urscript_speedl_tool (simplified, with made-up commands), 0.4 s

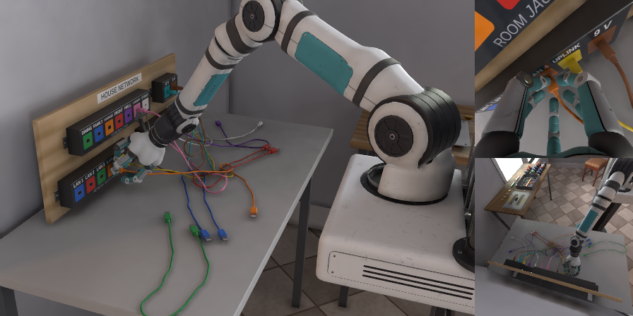R -293 643 1314, -67 71 20, 68 70 -22, 33, tips 0 -23 147, 23 -8 147, 15 20 147, -15 20 147, -23 -8 147. Base. Camera 707, 1 41 91, 100 -3 0

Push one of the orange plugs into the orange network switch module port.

speedl(in_tool([-0.003, 0.010, -0.003, 0.51, 0.05, 0.02]), a=5)
rq_move(207)
set_thumb([0.000, 0.000, 0.000])
set_index([-0.002, 0.000, -0.001])
set_middle([-0.001, -0.005, 0.000])
set_ring([0.001, -0.003, 0.001])
set_little([0.000, 0.003, 0.001])
set_base([0.000, 0.000, 0.000])
